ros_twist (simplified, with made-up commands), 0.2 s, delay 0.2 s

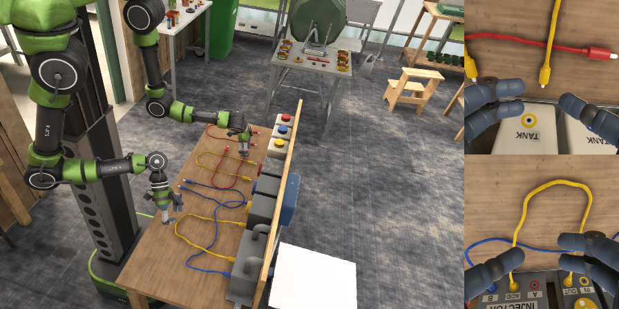R 339 -168 940, 35 9 -93, -10 99 5, 30, tips 0 -24 130, 12 23 131, -12 23 131. L 506 329 900, 26 -1 -97, 1 100 0, 31, tips 0 25 129, 12 -23 130, -12 -23 130. Base. Camera 654 -804 1895, -14 73 -67, 96 26 8

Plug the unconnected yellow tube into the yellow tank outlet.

right_twist: {linear: {x: -0.008, y: 0.003, z: -0.002}, angular: {x: 0.00, y: 0.00, z: 0.00}}
right_gripper: {position: 0.030}
right_thumb: {thumb_x: 0.000, thumb_y: 0.000, thumb_z: 0.000}
right_index: {index_x: 0.000, index_y: 0.000, index_z: 0.000}
right_middle: {middle_x: 0.000, middle_y: 0.000, middle_z: 0.000}
left_twist: {linear: {x: 0.000, y: 0.001, z: -0.002}, angular: {x: 0.00, y: 0.00, z: 0.00}}
left_gripper: {position: 0.031}
left_thumb: {thumb_x: 0.000, thumb_y: 0.000, thumb_z: 0.000}
left_index: {index_x: 0.000, index_y: 0.000, index_z: 0.000}
left_middle: {middle_x: 0.000, middle_y: 0.000, middle_z: 0.000}
cmd_vel: {linear: {x: 0.000, y: 0.000}, angular: {z: 0.00}}
